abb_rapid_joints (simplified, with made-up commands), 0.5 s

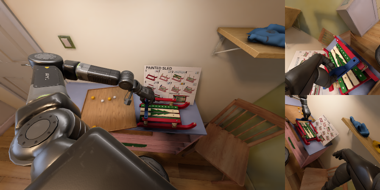R joints 73 59 -30 78 95 -103 -36, 471 -400 410, 0 0 -100, 57 82 0, 96, tips 15 -12 123, 21 106 124, 4 106 125, -13 107 122, -28 104 102. L joints 92 74 -111 128 71 -37 -4, 371 224 170, 16 9 -98, -49 87 0, 8, tips 15 -34 124, 24 -58 125, 6 -58 125, -10 -43 55, -22 -42 50. Torso joints 369. Base. Head 34 49. Camera 57 44 659, 54 37 -75, 57 -82 0
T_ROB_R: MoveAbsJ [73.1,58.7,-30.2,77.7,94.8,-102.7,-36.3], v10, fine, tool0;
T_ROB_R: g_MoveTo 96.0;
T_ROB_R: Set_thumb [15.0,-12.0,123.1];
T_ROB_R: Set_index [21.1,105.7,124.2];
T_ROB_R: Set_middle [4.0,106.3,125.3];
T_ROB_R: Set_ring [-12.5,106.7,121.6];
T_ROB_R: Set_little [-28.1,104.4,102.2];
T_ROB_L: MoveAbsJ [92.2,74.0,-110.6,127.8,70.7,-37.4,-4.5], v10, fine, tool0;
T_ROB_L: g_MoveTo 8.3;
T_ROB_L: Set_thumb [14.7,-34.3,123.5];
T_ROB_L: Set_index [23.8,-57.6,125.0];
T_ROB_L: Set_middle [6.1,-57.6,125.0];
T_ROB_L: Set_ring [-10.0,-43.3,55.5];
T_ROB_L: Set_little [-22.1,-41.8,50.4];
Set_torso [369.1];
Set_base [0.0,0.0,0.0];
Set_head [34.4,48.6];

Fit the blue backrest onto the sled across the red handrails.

T_ROB_L: MoveAbsJ [90.9,73.7,-111.0,127.4,69.0,-36.4,-3.7], v20, fine, tool0;
T_ROB_L: g_MoveTo 0.0;
T_ROB_L: Set_thumb [16.2,-45.8,120.0];
T_ROB_L: Set_index [21.8,-51.6,123.0];
T_ROB_L: Set_middle [5.8,-52.3,122.8];
T_ROB_L: Set_ring [-10.1,-42.7,55.7];
T_ROB_L: Set_little [-21.6,-41.4,50.7];
Set_base [0.1,0.0,0.0];
Set_head [34.3,48.6];
